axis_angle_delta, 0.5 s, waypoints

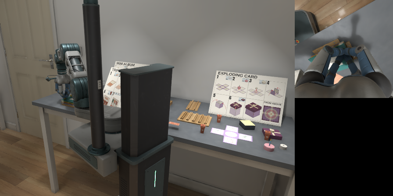R 700 -58 58, 0 0 -100, 63 -78 1, 2, tips 0 -10 156, 12 0 155, 0 11 156, -11 0 155. Base. Camera -690 555 557, 65 -68 -33, -72 -70 3

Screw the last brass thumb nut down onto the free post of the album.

position: 0.0 0.1 -0.6; rotation: 0.16 0.97 -0.16 0.4; gripper: 3.7; thumb: 0.0 -1.9 0.1; index: 1.2 0.0 0.3; middle: 0.0 1.5 0.1; ring: -1.3 0.0 0.3
base: 0.0 0.0 0.0
